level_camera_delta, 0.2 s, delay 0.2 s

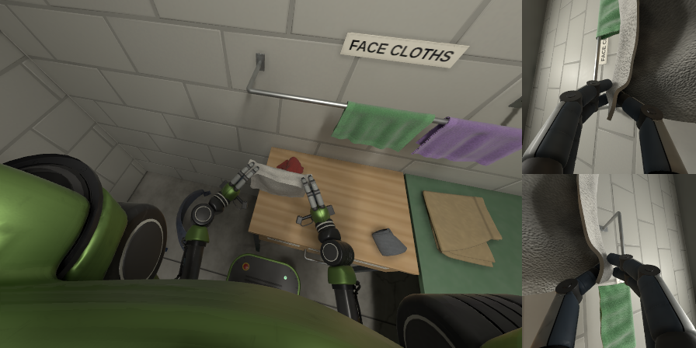R 157 554 292, -35 -45 82, -12 -85 -52, 0, tips 0 -7 146, 12 6 147, -12 11 147. L -28 553 344, 70 -46 55, 13 84 53, 0, tips 0 7 146, 12 -4 148, -12 -4 147. Base. Head 14 60. Camera 1638, 0 87 50, 100 0 0

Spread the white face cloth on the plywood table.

R500500500500500500501t500530481i500477487m500476488 L500500500t500471482i500525486m500521488 B500500500
